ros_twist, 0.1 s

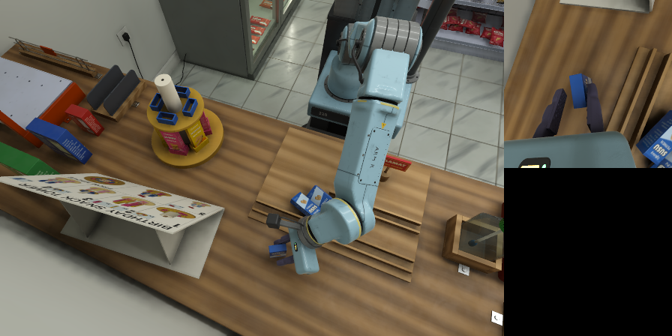R 727 -13 917, 33 -57 -75, -87 -50 0, 34. Base. Camera 887 39 1604, -42 -25 -87, -40 92 -7

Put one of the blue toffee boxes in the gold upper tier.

twist: {linear: {x: 0.000, y: 0.000, z: 0.000}, angular: {x: 0.00, y: 0.00, z: -0.05}}
gripper: {position: 0.000}
cmd_vel: {linear: {x: 0.000, y: 0.000}, angular: {z: 0.00}}
